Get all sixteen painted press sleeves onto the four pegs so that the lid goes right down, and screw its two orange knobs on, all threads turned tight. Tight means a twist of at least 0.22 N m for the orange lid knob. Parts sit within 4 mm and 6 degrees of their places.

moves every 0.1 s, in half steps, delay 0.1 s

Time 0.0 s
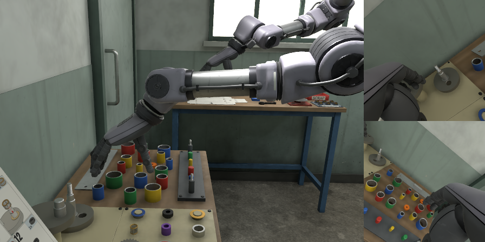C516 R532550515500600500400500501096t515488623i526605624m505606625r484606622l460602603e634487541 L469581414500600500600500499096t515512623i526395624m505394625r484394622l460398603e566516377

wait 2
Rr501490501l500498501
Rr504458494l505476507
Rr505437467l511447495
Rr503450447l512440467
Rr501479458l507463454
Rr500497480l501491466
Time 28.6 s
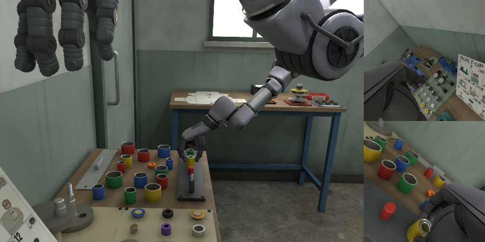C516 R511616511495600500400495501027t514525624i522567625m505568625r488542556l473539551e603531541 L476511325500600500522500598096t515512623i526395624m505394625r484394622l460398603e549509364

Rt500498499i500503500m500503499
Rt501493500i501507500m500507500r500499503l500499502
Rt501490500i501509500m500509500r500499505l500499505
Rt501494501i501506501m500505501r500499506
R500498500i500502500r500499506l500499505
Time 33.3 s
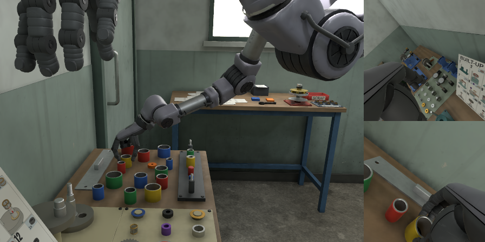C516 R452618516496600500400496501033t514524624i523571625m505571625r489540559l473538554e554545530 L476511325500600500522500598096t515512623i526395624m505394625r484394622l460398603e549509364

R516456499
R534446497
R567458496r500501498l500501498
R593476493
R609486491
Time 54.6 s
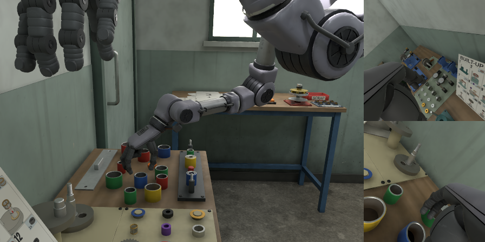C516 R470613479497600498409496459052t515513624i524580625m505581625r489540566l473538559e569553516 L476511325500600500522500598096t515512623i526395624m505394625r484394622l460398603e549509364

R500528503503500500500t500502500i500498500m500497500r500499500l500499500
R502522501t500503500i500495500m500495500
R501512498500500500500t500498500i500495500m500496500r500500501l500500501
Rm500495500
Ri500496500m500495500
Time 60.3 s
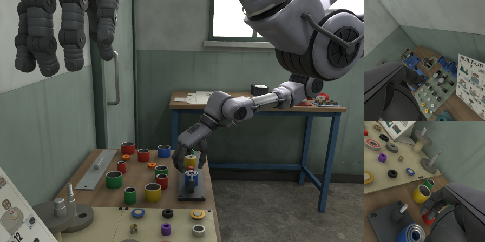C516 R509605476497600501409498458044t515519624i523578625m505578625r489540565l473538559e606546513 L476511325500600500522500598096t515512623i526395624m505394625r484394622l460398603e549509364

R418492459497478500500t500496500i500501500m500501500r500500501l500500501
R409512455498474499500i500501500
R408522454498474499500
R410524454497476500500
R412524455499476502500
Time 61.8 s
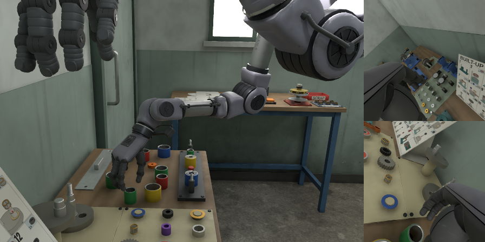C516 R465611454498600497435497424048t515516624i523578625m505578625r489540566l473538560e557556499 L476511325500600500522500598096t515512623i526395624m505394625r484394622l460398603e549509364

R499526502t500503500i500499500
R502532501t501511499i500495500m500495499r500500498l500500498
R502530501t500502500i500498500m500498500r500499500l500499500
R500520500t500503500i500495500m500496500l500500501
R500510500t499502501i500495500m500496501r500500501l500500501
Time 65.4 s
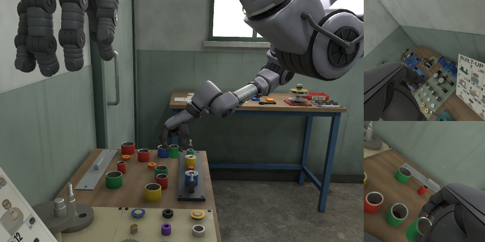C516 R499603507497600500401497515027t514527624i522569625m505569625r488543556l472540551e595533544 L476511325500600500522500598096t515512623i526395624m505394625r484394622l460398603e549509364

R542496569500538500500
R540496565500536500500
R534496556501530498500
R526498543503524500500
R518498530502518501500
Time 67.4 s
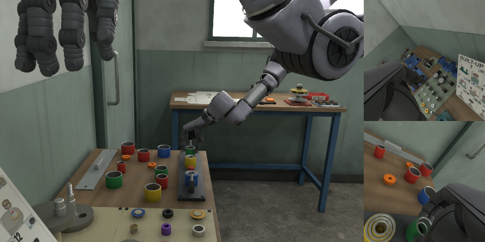C516 R512615528496600500414496551028t515526624i522569625m505569625r488543556l472540551e600529546 L476511325500600500522500598096t515512623i526395624m505394625r484394622l460398603e549509364

hold
Ri500501500m500501500
Rt500500499i500501500m500501500
Rt500498500i500503500m500503500
Rt500493500i501507500m500507500r500499503l500499502
Rt500490500i501509500m500509500r500499505l500499504
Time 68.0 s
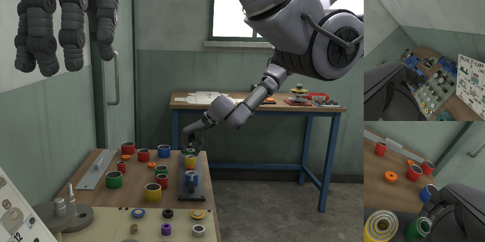C516 R512616528496600500414496551038t515521624i523574625m505574625r488543557l472540551e600529546 L476511325500600500522500598096t515512623i526395624m505394625r484394622l460398603e549509364

Rt500493500i501506500m500506500r500499505l500499504
Ri500501500m500501500r500499505l500499505
R500498500r500499505l500499504
R500490500t500501500r500499504l500499504
R499480502i500499500
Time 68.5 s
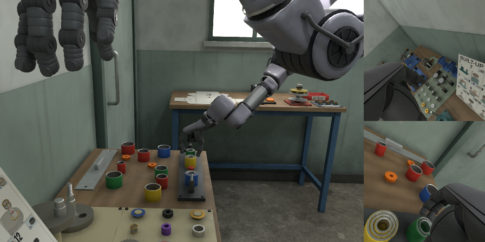C516 R512615528496600500414496551049t515515624i523579625m505579625r489541565l473538558e600529546 L476511325500600500522500598096t515512623i526395624m505394625r484394622l460398603e549509364

R491466506r500499501
R479458512500496500500t500498500i500502500m500502500
R452474527501486498500t500494500i500505500m500505500
R429498541503478500500t500492500i501507500m500507500
R419508545503476500500m500506500
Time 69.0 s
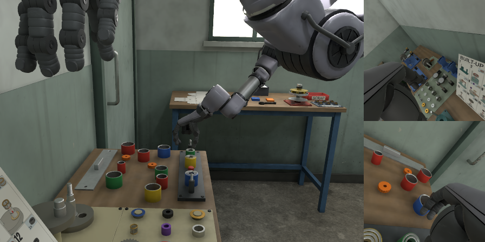C516 R502609534496600501410496543058t515510624i524583626m505583625r489540566l473538559e588520558 L476511325500600500522500598096t515512623i526395624m505394625r484394622l460398603e549509364

R426510543501478498500
R436508535500482500500
R450506529502486501500
R466506520502492501500
R480504511500496500500
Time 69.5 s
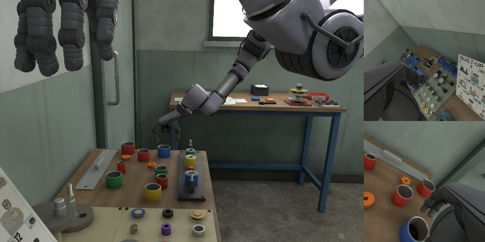C516 R486611543497600501404496528064t514507624i524586625m505586625r489540566l473538559e574518562 L476511325500600500522500598096t515512623i526395624m505394625r484394622l460398603e549509364

R491502506500498500500
hold
hold
hold
hold
R501514498t501503500i500498500m500498500
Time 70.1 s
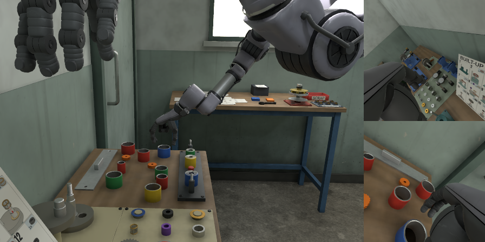C516 R485611543497600501404496527064t514507624i524586625m505586625r489540566l473538559e574518562 L476511325500600500522500598096t515512623i526395624m505394625r484394622l460398603e549509364

R501528498t501504500i500499500m500499500
R502532497t501509500i500497500m500496499r500500499l500500499
R500528500t500503500m500497500r500501500l500500501
R500520500t500504500i500495500m500495500r500500501l500500501
R500510500t499504500i500495500m500495500r500500501
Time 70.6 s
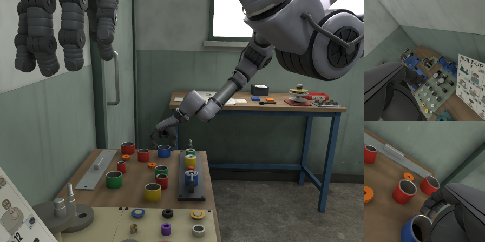C516 R486618543497600501404496527053t515514624i524582625m505582625r489540566l473538560e576526556 L476511325500600500522500598096t515512623i526395624m505394625r484394622l460398603e549509364

R500504500i500495500m500495500
Rt500503500i500495500m500495500
Rt500498500i500498500m500501500
Rt501514498i500493499m500494498r500500498l500500498
Rt502530493i499486497m500486496r500500497
Rt504541486i498480495m500480494r500500497l500500497
Rt504539487r500500497
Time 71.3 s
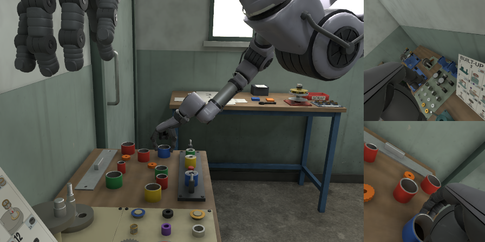C516 R486619543497600501404496527044t515518624i523577625m505578625r489540564l473538558e576526555 L476511325500600500522500598096t515512623i526395624m505394625r484394622l460398603e549509364

Rt504540486i498479495m500479494r500500497l500500498
Rr500500497l500500498
Rr500500497l500500498
R500498500
R500490500t506540486r500501497l500501498
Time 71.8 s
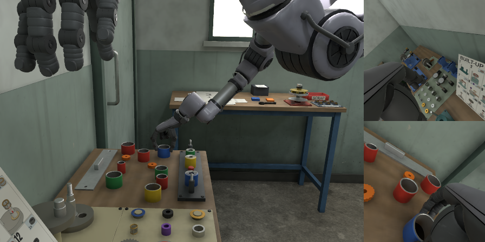C516 R485619543497600501404496527044t514519624i523577625m505578625r489540559l473538555e576526555 L476511325500600500522500598096t515512623i526395624m505394625r484394622l460398603e549509364

R499476502
R499454502
R501436496500498500500r500501499l500501498
R508432474500492500500
R517444451500486500500
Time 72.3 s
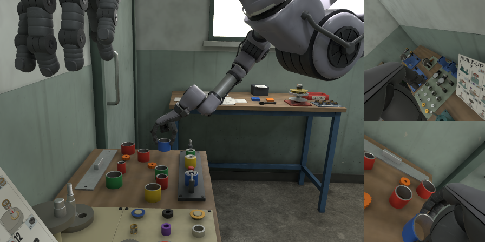C516 R486607542496600501404496526044t514518624i523577625m505578625r488542557l472539552e571511565 L476511325500600500522500598096t515512623i526395624m505394625r484394622l460398603e549509364

R526470428500480500500r500501499l500501499
R534488411500472500500
R538498405498470499500
R538500405498470499500
R537500403500470500500
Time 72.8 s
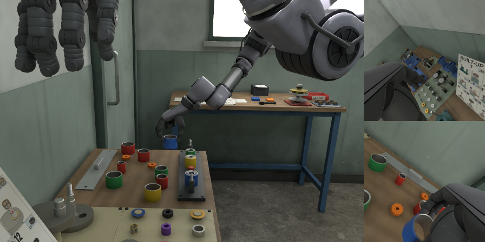C516 R494602520496600500400496504044t514518624i523577625m505578625r488543556l472540551e583520559 L476511325500600500522500598096t515512623i526395624m505394625r484394622l460398603e549509364

R537500403500470500500
R537498403500470500500
R535498405500470500500
R535500409498470499500
R534500414498472499500
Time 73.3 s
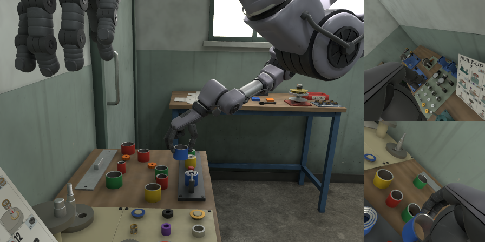C516 R504602494496600499403496476044t514518624i523577625m505578625r488543556l472540551e602538535 L476511325500600500522500598096t515512623i526395624m505394625r484394622l460398603e549509364

R528498426500476500500
R522498442500482500500
R514500463500488500500
R509500480500492500500
R504498491
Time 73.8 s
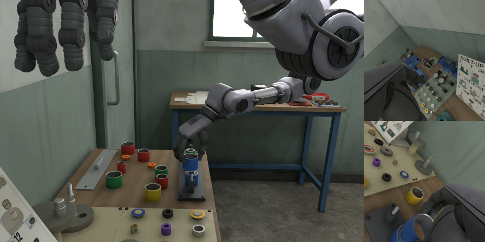C516 R511602478496600499408496460044t514518624i523577625m505578625r488543556l472540551e609543517 L476511325500600500522500598096t515512623i526395624m505394625r484394622l460398603e549509364

hold
R500500500498500499500
hold
hold
R500510500503500500500
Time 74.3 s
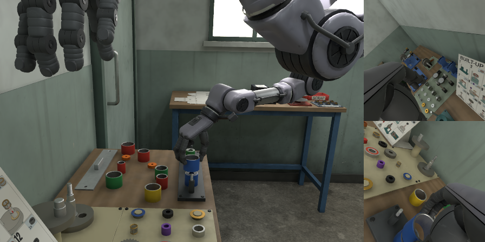C516 R511602477497600498409496459044t514518624i523577625m505578625r488543556l472540551e609543517 L476511325500600500522500598096t515512623i526395624m505394625r484394622l460398603e549509364

R501520498504500501500
R502522497
R503520500
R499524502
R499530502
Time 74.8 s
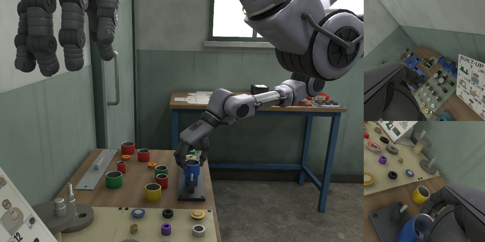C516 R511608477497600500409497459044t514518624i523577625m505578625r488543556l472540551e609544514 L476511325500600500522500598096t515512623i526395624m505394625r484394622l460398603e549509364

R500534500
R500536500t504531491i499484497m500484496
R500526500t501511498i500495499m500494499
R500514500t500499500i500501500m500501500
hold
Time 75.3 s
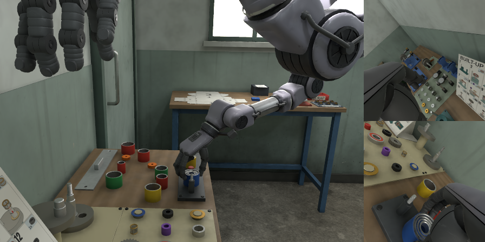C516 R511615477496600500409497459045t515517624i523577625m505578625r488543556l472540551e608545513 L476511325500600500522500598096t515512623i526395624m505394625r484394622l460398603e549509364

R500502500501500498500i500501500m500501500
Rt500501500
Rt500498500i500503500m500503500
Rt500493500i501507500m500507500r500499503l500499502
Rt501489500i501509500m500510500r500499505l500499504
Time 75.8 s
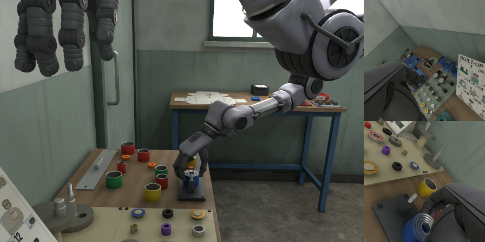C516 R511616477497600501409498459051t514515624i524580625m505581625r488543556l472540551e608545512 L476511325500600500522500598096t515512623i526395624m505394625r484394622l460398603e549509364

Rt501493500m500507500r500499505l500499504
Ri500502500m500502500r500499506l500499505
R500498500i500499500m500498500r500499505
R500490500t500501500m500497500r500499504l500499503
R500478500l500499502
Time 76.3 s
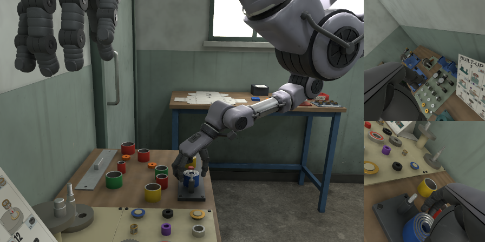C516 R511615477497600501409498459066t515506624i524587625m505588625r489541564l473538558e608545512 L476511325500600500522500598096t515512623i526395624m505394625r484394622l460398603e549509364

R500458500
R497446498t500501500i500499500m500499500
R473448483
R447462467i500499500
R426490455
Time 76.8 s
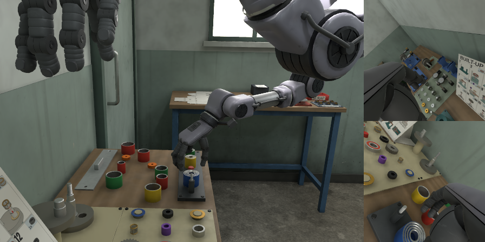C516 R508604475497600500409497459063t515507624i524586625m505586625r489540566l473538559e605548510 L476511325500600500522500598096t515512623i526395624m505394625r484394622l460398603e549509364

R420518453497500500500
R423528453
R430526458
R442524464
R452518471
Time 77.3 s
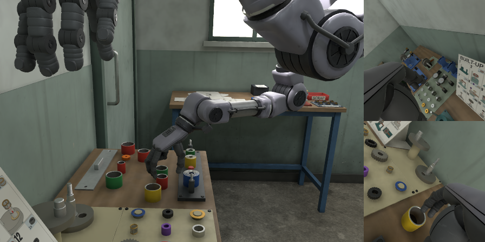C516 R488609462497600499409497459063t515508624i524586625m505586625r489540566l473538559e586556498 L476511325500600500522500598096t515512623i526395624m505394625r484394622l460398603e549509364

R469512481
R483506490
R492504497
hold
R500500500
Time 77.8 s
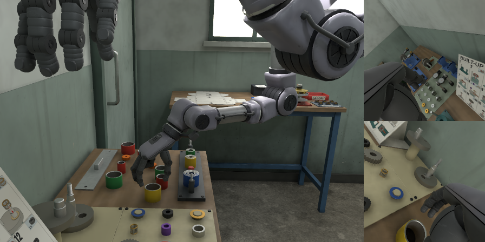C516 R481611459497600499409497459063t515508624i524586625m505586625r489540566l473538559e581557495 L476511325500600500522500598096t515512623i526395624m505394625r484394622l460398603e549509364

hold
R500502500t500502500i500498500m500498500
R500512500t500503500m500499500
R500524500498500499500t500512499i500494500m500494499r500500499l500500499
R500530500t500502500i500498500m500498500r500500501l500500501
R500528500t500508500i500495500m500495500r500500499l500500499
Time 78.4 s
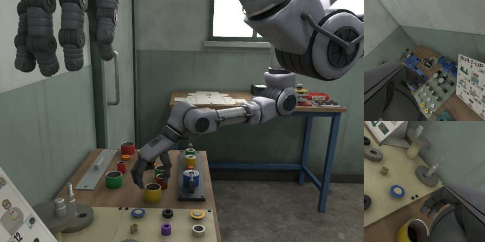C516 R481615459497600499409497459051t515515624i524581625m505581625r489540565l473538559e580557495 L476511325500600500522500598096t515512623i526395624m505394625r484394622l460398603e549509364

R500520500t500499500i500499500m500499500r500500501l500500501
R500512500t500504500i500496500m500496500
Rt500498500i500495500m500495500
hold
Rt500501500i500499500m500499500
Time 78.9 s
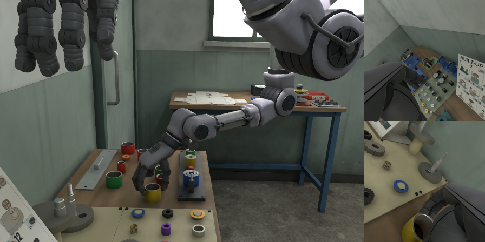C516 R481618459497600498409497459047t515515624i523577625m505577625r489540566l473538560e580557495 L476511325500600500522500598096t515512623i526395624m505394625r484394622l460398603e549509364

Rt501519497i500494499m500494498r500500498l500500498
Rt502534491i499487497m500487496r500500497
Rt504541486i498481496m500482494r500500497l500500497
Rt504539487r500500497
Rt504540486i498478495m500479493r500500497l500500498
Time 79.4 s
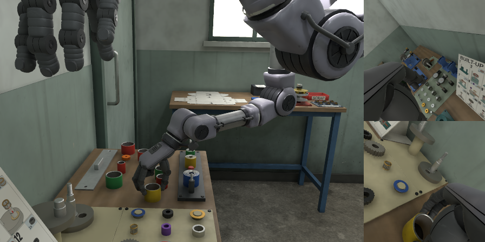C516 R481619459497600499409497459042t515519624i523576625m505576625r489540563l473538557e580557495 L476511325500600500522500598096t515512623i526395624m505394625r484394622l460398603e549509364

Rr500500497l500500498
Rr500500497l500500498
R500498500
R500490500t506540486i498479495r500501497l500501498
R500476500
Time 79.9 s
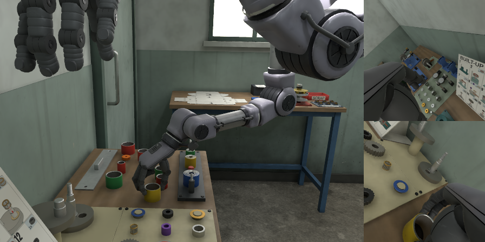C516 R481618459497600499409497459042t513519624i523575625m505576625r489540559l473538555e580557495 L476511325500600500522500598096t515512623i526395624m505394625r484394622l460398603e549509364

R500454500
R503438507500502500500r500501499l500501498
R515434528500506500500
R529442552500512500500
R541466573500518500500
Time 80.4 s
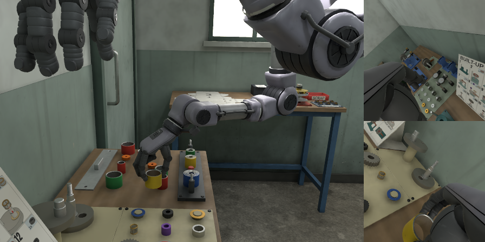C516 R484604463497600499408497462042t514519624i523575625m505576625r488542556l472539552e585555502 L476511325500600500522500598096t515512623i526395624m505394625r484394622l460398603e549509364

R548488585500520500500
R551498590500522500500
R551500587500522500500t507541485r500501499l500501499
R551500587500520500500
R551500590502520501500
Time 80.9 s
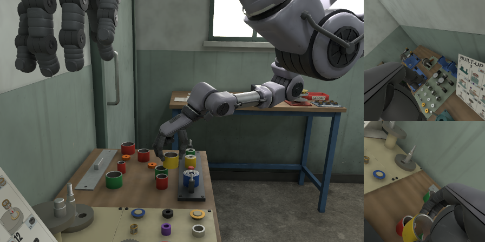C516 R497602486497600499402497481042t515518624i523575625m505575625r488543556l472540551e597544528 L476511325500600500522500598096t515512623i526395624m505394625r484394622l460398603e549509364

R548500588502520501500
R545500578500520500500
R539500567500518500500
R529500552500512500500
R521500537501508498500
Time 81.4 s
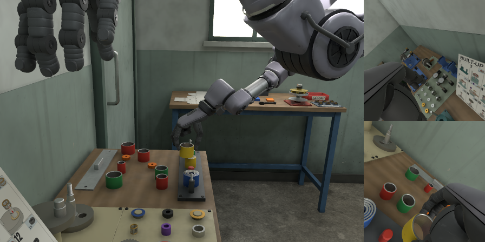C516 R509602507496600500400496498042t517519624i523575625m505575625r488543555l472540551e601525549 L476511325500600500522500598096t515512623i526395624m505394625r484394622l460398603e549509364

R511500523501506498500t503540485m500481494
R506500509
hold
hold
hold
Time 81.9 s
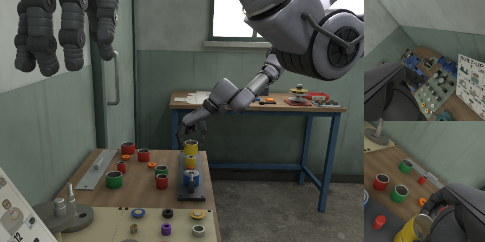C516 R512602511497600500400497501042t515519624i523575625m505576625r488543555l472540551e600522552 L476511325500600500522500598096t515512623i526395624m505394625r484394622l460398603e549509364

R500510500
R500520500498500499500
R498522499
R498518499
R500524500
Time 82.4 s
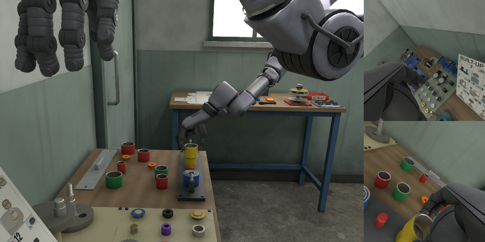C516 R511606511497600499400497501042t515519624i523575625m505576625r488543555l472540551e601525549 L476511325500600500522500598096t515512623i526395624m505394625r484394622l460398603e549509364

R500532500
R500536500
R500536500t503531491i499484497m500485496
R500526500t501511498i500495499m500495499
R500512500t500499500i500501500m500500499
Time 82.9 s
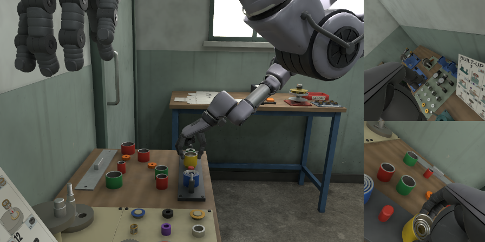C516 R511615511497600500400497501042t515519624i523576625m505576625r488543555l472540551e603531543 L476511325500600500522500598096t515512623i526395624m505394625r484394622l460398603e549509364

R499502502m500501500
hold
Rt500500499i500501500m500501500
Rt500498500i500503500m500503500
Rt500493500i501507500m500507500r500499503l500499502
Rt500491500i501509500m500509500r500498506l500499504
